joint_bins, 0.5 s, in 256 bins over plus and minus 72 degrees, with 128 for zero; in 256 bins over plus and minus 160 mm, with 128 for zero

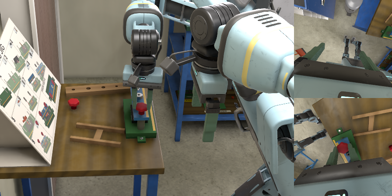R joints 123 41 -93 129 -85 88 8, 371 -143 110, -1 0 -100, 98 -17 0, 31. L joints 13 129 56 129 -38 90 -117, 284 230 335, 0 0 -100, 0 -100 0, 110. Torso joints 408. Base. Camera 486 960 876, -10 -83 -56, -100 9 5

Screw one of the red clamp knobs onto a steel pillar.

129 128 127 128 128 127 226 1 128 128 128 128 128 128 128 255 128 128 128 128
